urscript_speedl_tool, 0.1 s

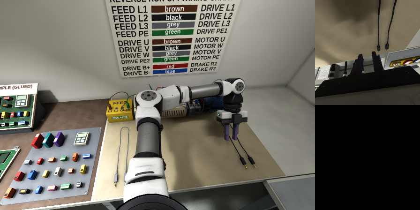R 322 527 349, 5 84 -54, 100 0 9, 26. Base. Head -6 43. Camera 608, 0 69 73, 100 0 0

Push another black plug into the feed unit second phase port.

speedl(in_tool([-0.017, 0.123, 0.101, 0.07, -0.57, -0.04]), a=5)
rq_move(194)
set_base([0.000, 0.000, 0.00])
set_head([0.00, 0.00])
